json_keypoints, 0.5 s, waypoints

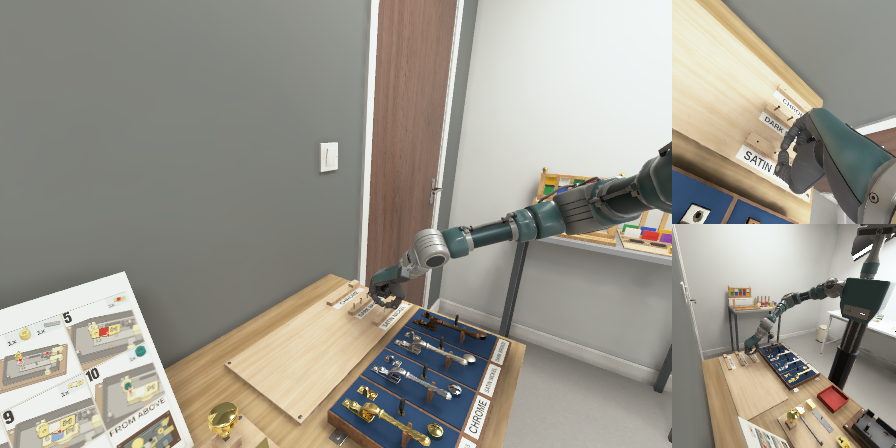R 522 -378 25, -1 -6 -100, 99 -15 0, 0, tips 17 36 106, 19 52 108, 7 44 69, -10 40 61, -21 40 56. Base. Camera 302 313 484, 45 -84 -30, -88 -48 1
{"arm": {"points": [522.9, -371.5, 144.7, 512.2, -376.7, 24.9, 531.9, -379.7, 24.9], "thumb": [17.2, 36.5, 106.3], "index": [19.0, 51.9, 108.3], "middle": [6.8, 43.8, 69.3], "ring": [-10.2, 40.4, 61.2], "little": [-21.2, 39.8, 55.7]}, "base": [0.0, 0.0, 0.000]}

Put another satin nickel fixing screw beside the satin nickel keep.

{"arm": {"points": [523.4, -372.0, 155.2, 512.7, -377.2, 35.4, 532.4, -380.2, 35.4], "thumb": [17.3, 39.0, 105.2], "index": [19.2, 50.3, 107.2], "middle": [6.8, 43.8, 68.8], "ring": [-10.1, 40.8, 60.5], "little": [-20.9, 40.2, 55.3]}}
